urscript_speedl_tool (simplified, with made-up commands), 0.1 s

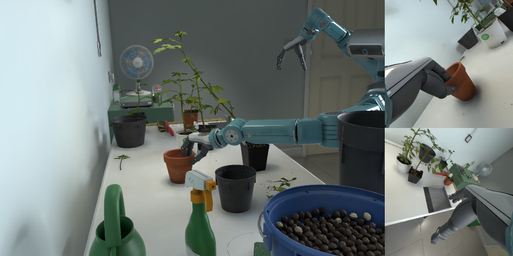R 426 132 1543, 0 100 0, -77 0 64, 96, tips 15 -12 123, 21 106 124, 4 106 125. L -20 396 1136, -39 88 27, 73 47 -50, 4, tips 14 -35 124, 20 -54 125, 5 -55 126. Camera 484, -1 24 97, 100 4 0

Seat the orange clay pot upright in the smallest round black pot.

right: speedl(in_tool([0.000, 0.000, 0.000, 0.00, 0.00, 0.00]), a=5)
right: rq_move(0)
right: set_thumb([0.000, 0.000, 0.000])
right: set_index([0.000, 0.000, 0.000])
right: set_middle([0.000, 0.000, 0.000])
left: speedl(in_tool([0.000, 0.000, 0.000, 0.00, 0.00, 0.00]), a=5)
left: rq_move(255)
left: set_thumb([0.005, -0.029, -0.020])
left: set_index([0.001, 0.020, -0.010])
left: set_middle([-0.003, 0.017, -0.012])
